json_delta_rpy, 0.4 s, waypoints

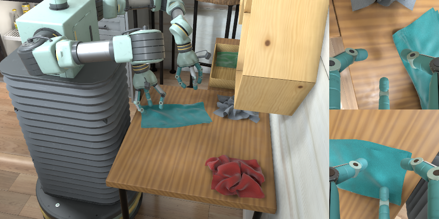R 364 -44 71, 28 -20 -94, -95 6 -30, 61, tips 0 -39 147, 33 19 147, -33 19 147. L 499 146 72, 28 -20 -94, 38 -88 30, 61, tips 0 39 147, 33 -19 146, -33 -19 147. Base. Camera 622 -1022 846, -16 77 -62, 98 21 0

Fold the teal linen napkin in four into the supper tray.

{"right": {"position": {"x": 46.2, "y": -20.7, "z": -1.1}, "rotation": {"roll": 4.0, "pitch": 5.8, "yaw": 20.5}, "grip": 0.46, "thumb": {"thumb_x": 0.0, "thumb_y": -3.7, "thumb_z": 0.0}, "index": {"index_x": 3.0, "index_y": 1.6, "index_z": 0.0}, "middle": {"middle_x": -2.6, "middle_y": 1.3, "middle_z": 0.0}}, "left": {"position": {"x": -35.5, "y": -14.0, "z": -1.8}, "rotation": {"roll": 4.2, "pitch": 6.0, "yaw": 20.4}, "grip": 0.46, "thumb": {"thumb_x": 0.0, "thumb_y": 3.8, "thumb_z": 0.0}, "index": {"index_x": 2.6, "index_y": -1.4, "index_z": 0.0}, "middle": {"middle_x": -3.4, "middle_y": -1.8, "middle_z": 0.0}}}
